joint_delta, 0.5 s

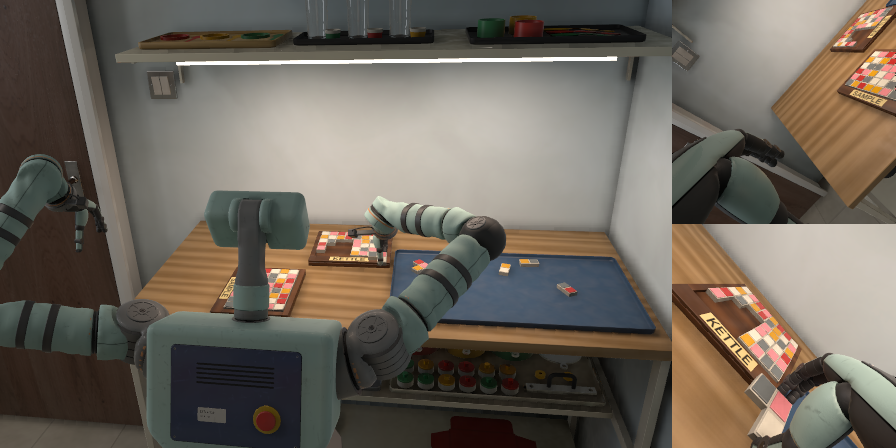R joints 132 74 -102 105 -124 67 -133, 651 -191 910, 9 0 -100, 100 4 9, 45, tips 13 10 105, 18 68 105, 3 68 105. L joints 114 139 -45 117 159 -115 57, 333 419 1092, 0 0 -100, -100 0 0, 81, tips 13 10 103, 18 -89 104, 3 -90 105. Torso joints 84. Base. Camera -747 -311 1643, 90 15 -41, 15 -99 -3

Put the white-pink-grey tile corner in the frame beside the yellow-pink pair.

R478356507447386517645485t500509499i500493499m500496499 L500501501500501500500500 B500500500
